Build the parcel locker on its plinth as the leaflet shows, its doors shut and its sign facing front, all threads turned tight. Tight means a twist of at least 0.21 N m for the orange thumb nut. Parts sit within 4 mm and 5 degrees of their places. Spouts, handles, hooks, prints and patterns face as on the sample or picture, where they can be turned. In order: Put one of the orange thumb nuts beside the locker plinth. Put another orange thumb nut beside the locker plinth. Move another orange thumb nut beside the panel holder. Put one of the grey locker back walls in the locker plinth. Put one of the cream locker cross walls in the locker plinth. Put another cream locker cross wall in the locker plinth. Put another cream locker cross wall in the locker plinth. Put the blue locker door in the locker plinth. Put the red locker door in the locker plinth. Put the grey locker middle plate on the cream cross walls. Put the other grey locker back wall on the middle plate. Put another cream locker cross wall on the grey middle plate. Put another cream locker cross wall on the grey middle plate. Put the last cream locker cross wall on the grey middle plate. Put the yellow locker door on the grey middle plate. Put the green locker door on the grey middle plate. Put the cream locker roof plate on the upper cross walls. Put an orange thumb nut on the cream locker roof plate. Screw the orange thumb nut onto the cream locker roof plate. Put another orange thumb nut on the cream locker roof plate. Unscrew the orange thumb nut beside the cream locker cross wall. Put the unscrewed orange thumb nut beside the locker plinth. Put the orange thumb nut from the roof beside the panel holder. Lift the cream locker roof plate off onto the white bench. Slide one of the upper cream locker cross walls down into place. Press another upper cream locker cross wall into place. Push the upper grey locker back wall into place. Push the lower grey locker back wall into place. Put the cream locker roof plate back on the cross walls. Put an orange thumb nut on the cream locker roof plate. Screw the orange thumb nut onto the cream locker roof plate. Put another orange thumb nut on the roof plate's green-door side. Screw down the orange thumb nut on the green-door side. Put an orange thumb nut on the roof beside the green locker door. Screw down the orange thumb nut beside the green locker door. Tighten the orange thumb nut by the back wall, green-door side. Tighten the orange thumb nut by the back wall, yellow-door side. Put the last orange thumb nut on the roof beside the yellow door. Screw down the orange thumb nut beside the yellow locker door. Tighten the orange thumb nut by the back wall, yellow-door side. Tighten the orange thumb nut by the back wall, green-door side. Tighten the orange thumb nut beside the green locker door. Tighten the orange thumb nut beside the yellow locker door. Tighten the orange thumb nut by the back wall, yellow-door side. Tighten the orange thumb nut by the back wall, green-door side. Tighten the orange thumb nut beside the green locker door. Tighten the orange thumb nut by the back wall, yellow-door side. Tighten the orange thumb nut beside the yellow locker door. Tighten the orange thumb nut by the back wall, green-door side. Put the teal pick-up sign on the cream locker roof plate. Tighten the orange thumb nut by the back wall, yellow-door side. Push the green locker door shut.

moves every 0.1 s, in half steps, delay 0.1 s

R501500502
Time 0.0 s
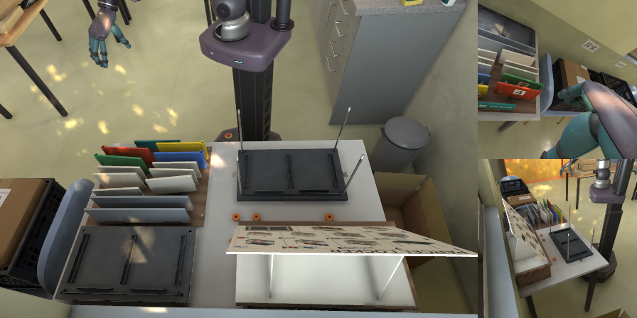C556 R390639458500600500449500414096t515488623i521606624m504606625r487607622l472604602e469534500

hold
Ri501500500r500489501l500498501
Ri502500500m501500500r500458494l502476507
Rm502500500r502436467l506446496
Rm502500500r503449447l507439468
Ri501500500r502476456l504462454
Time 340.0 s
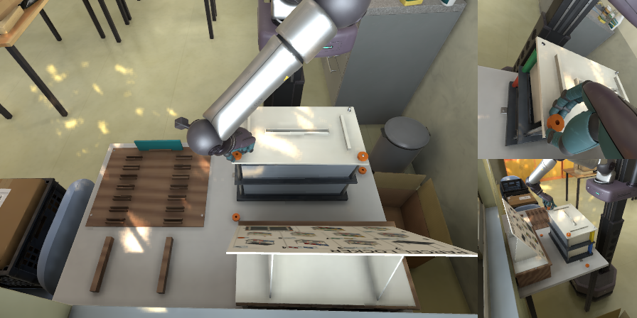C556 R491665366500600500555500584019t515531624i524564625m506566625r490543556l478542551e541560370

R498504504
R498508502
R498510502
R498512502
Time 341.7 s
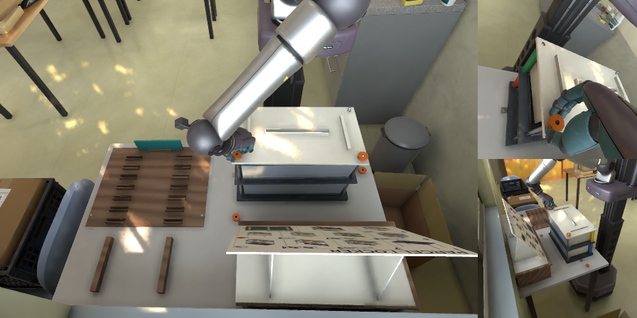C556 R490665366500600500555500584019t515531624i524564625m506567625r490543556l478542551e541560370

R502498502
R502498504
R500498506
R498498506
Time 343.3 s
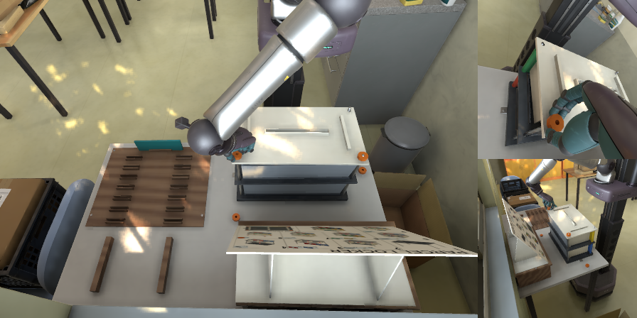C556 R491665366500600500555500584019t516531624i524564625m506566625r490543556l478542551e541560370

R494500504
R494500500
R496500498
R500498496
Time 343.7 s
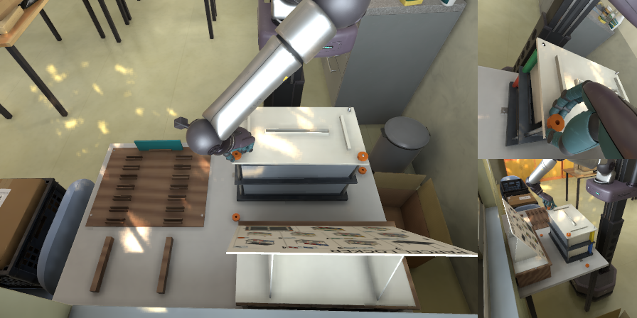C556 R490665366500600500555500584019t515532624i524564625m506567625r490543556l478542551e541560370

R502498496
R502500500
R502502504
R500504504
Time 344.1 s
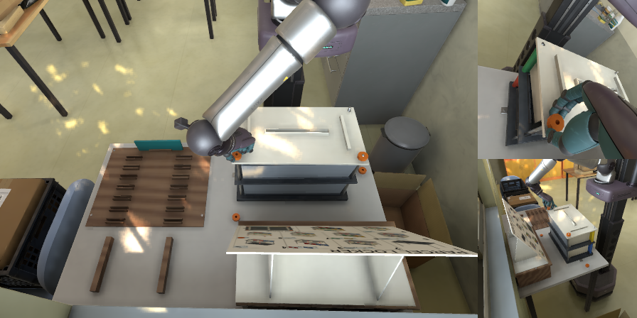C556 R490665366500600500555500583019t515532624i524564625m506567625r490543556l478542551e541561370

R500508504
R500510504
R500512504
R500516502
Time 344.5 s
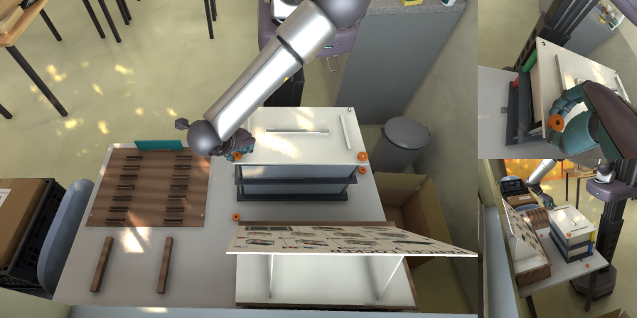C556 R490666366500600500555500583019t515531624i524564625m506567625r490543556l478542551e541561370

R500498502
hold
hold
hold
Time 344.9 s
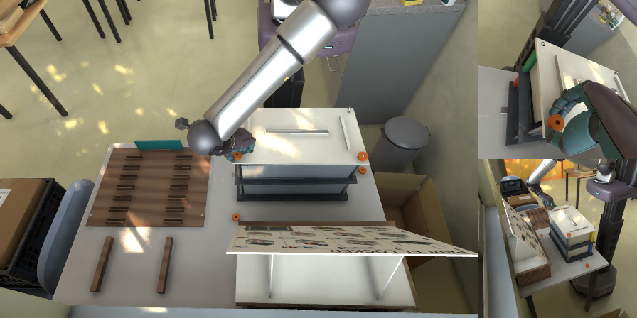C556 R490666366500600500555500583019t515532624i524564625m506567625r490543556l478542551e541561370

hold
hold
R500490502
R500478502
R508464504500506500500
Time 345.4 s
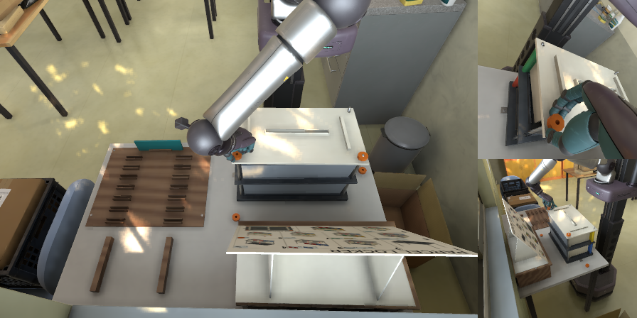C556 R490664366500600500555500584019t515532624i524564625m506567625r490543556l478542551e541560370

R522456504500512500500
R546462507500526500500
R568470505500536500500
R590482507502544500500
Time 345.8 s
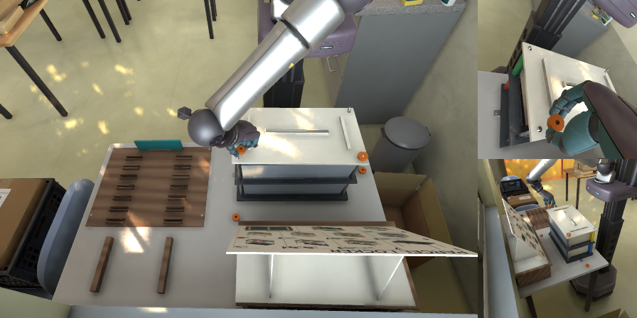C556 R495659367500600500562500578019t515532624i524564625m506567625r490543556l478542551e544555372

R604490508500548500500
R612496510500550498500
R614500510500550498500
R616500510500550498500
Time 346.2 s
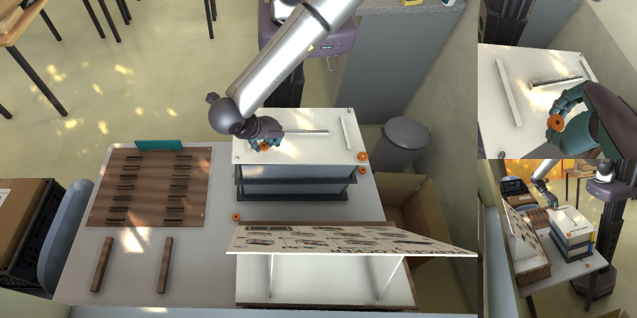C556 R515657368500600500583500555019t515532624i524564625m506567625r490543556l478542551e553548377

R616502510500550500500
R616500510500550500500
R614500510500550500500
R612502510500550498500
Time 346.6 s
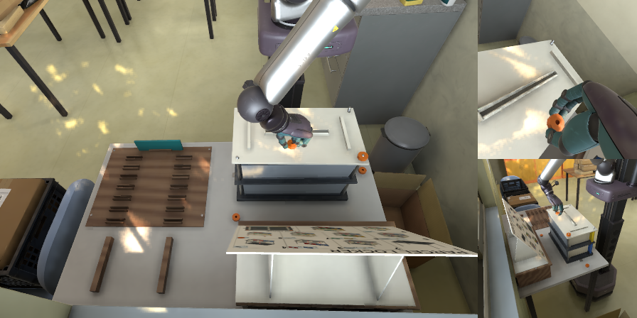C556 R535658369499600500596500529019t515532624i524564625m506567625r490543556l478542551e562541383

R608506510500550498500
R600512510500548498500e547480535
R586522509500544500500
R562534507498536500500
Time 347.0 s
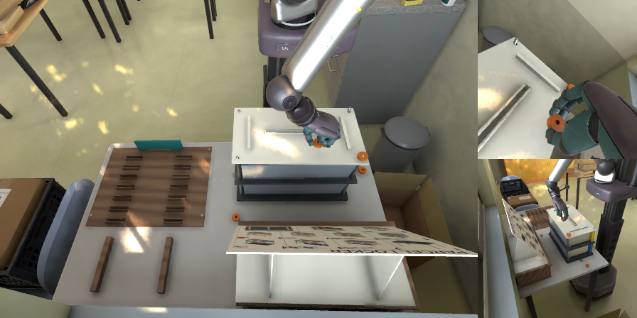C556 R552660370500600501600500501019t515532624i524564625m506567625r490543556l478542551e570537389

R540544505498528500500
R518544504
R506536502500508500500
hold
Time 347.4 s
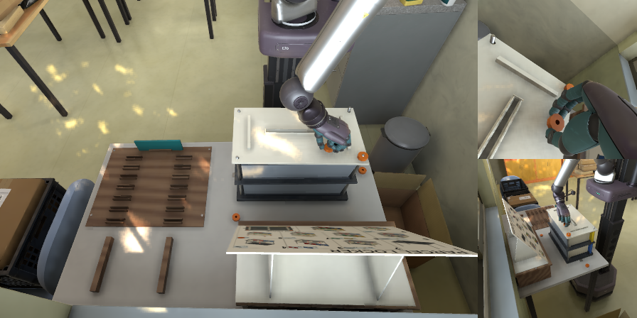C556 R558666371500600500599500489019t515532624i524564625m506567625r490543556l478542551e572540388

R498508502
hold
hold
hold
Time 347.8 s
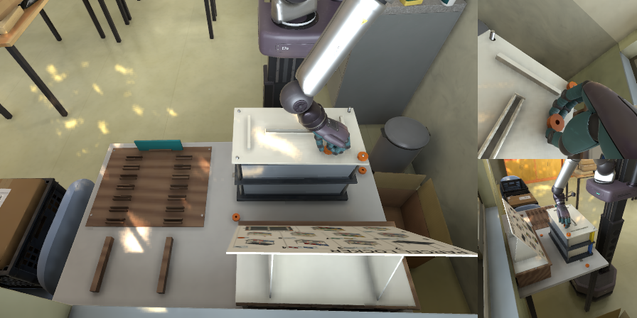C556 R558668371500600500599500488019t515532624i524564625m506567625r490543556l478542551e572542387

hold
hold
R498498502
Rt500516495i499492498
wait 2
R498498502t501508498i499496499m500495499
Rt501500500i500501500m500499500
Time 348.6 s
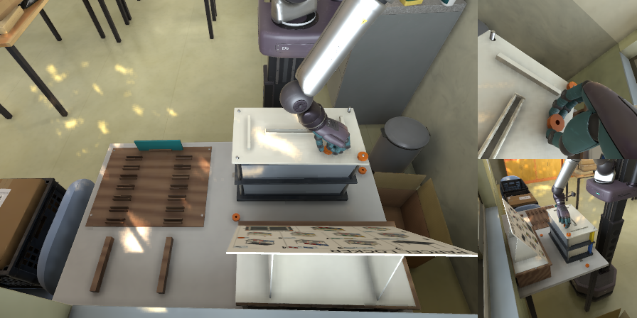C556 R558668370500600500599500488019t514531624i524564625m506567625r490543556l478542551e572542387

Rt501498500i500503500m500502500
Rt501496500i500505500m500504500
Rt500493500i500506500m500506500r500499502l500499501
Rt500493500r500497503l500500503
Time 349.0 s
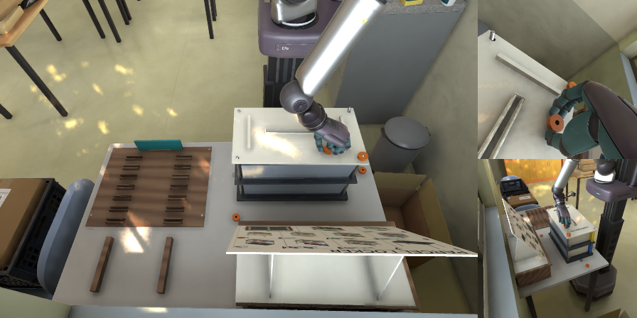C556 R558668370500600500599500488026t515528624i524568625m506570625r490543556l478542551e572542387

Rm500501500r500498506l500499503
Rr500499504l501498506
R500486502498508500500
R504462500498520500500r500500502l500500503
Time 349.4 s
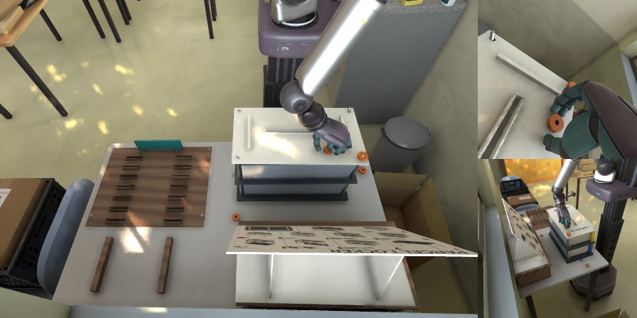C556 R558668370500600500599500488035t515522624i524571625m506572625r490540561l478540556e572541387

R520448496500542500500r500500502l500500502
R542452489500568498500r500500502
R562468483500590500500r500500502e537446575
R576482477498604500500r500500502l501500501e555456583
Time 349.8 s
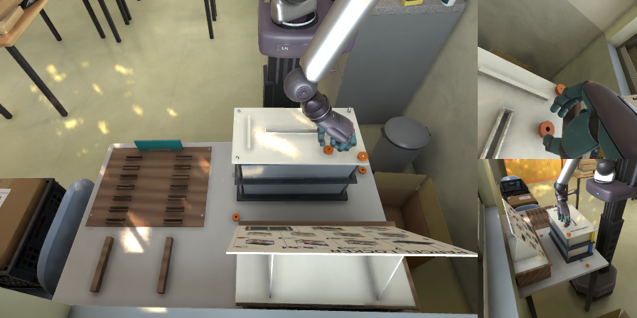C556 R562661369500600500592500462035t515522624i524571625m506572625r490540564l478539559e574532396

R580492477500608500500r500500502e569470589
R576500479500608500500e578484593
R566512485500596500500
R552526491500576500500
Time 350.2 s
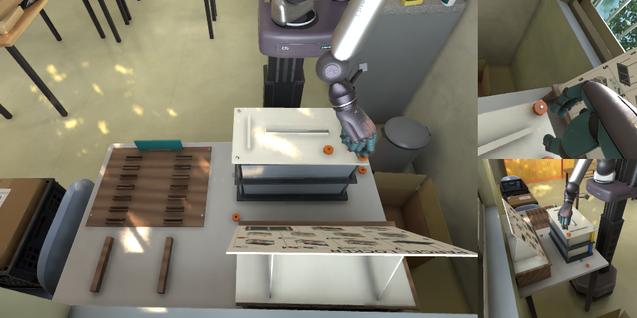C556 R575659364500600500553501415035t515522624i524571625m506572625r490540566l479539560e586528411

R534540495498552500500
R516548498498534500500
R504544500498520500500
hold
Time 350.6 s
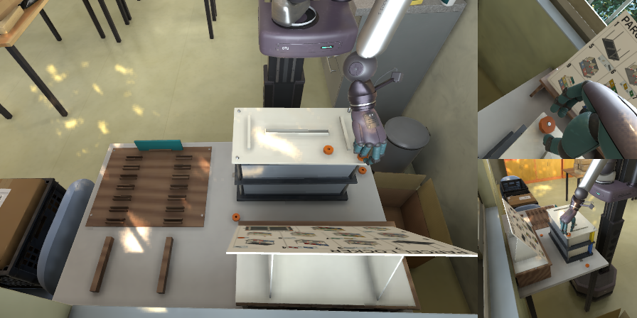C556 R581666363500600500525500403035t515522624i524571625m506572625r490540566l479539560e597536415

hold
hold
hold
R500500502500498500500t500504500i500496500m500495500
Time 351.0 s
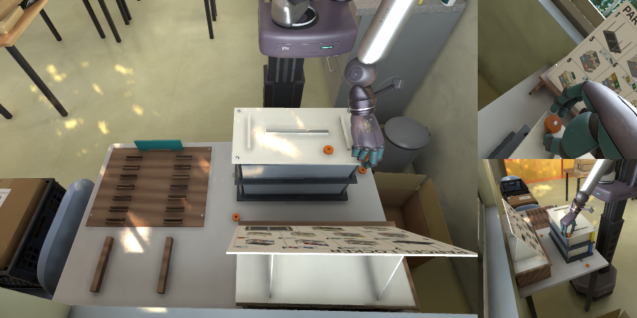C556 R581668363500600500522500403035t515522624i524571625m506572625r490540566l479539560e599537415

hold
R500500502500494500500i500496500m500495500
R498498502500490500500t500503500i500496500m500495500
R498498502500480500500t500503500i500496500m500495500
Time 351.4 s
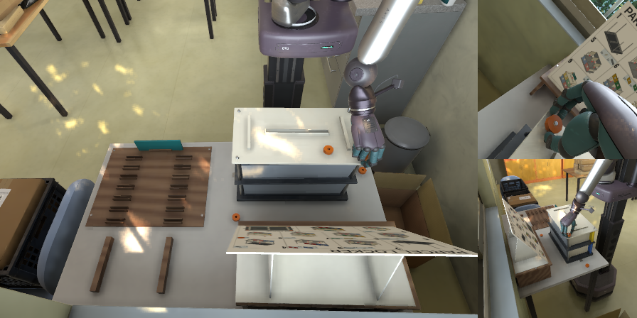C556 R582669363500600500525500403026t515526624i524567625m506566625r490540566l479539560e598537414

R498498502500468500500t500503500i500496500m500495500
R498498502500444500500t500499500i500496500m500500499e469500455
R498498502500420500500i500495500m500501499
R498498502500404500500t499501500i499500500m500498499
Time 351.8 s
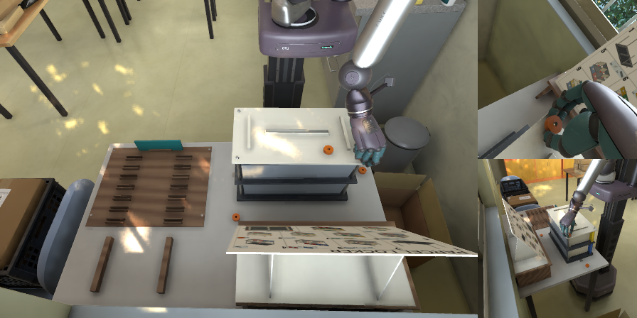C556 R582668363499600500551500414024t516525624i524563626m506565625r490540566l479539560e594537408

R496498502500396498500t500511498i499497499m500494499r500500499l500500499e451512437
R496498502500394498500t501520495i498494498m499490497r500500497l500500497
R496498504502392498500t501525492i498489496m499489496
R498498502502392500500t501523492r500500497e485528462
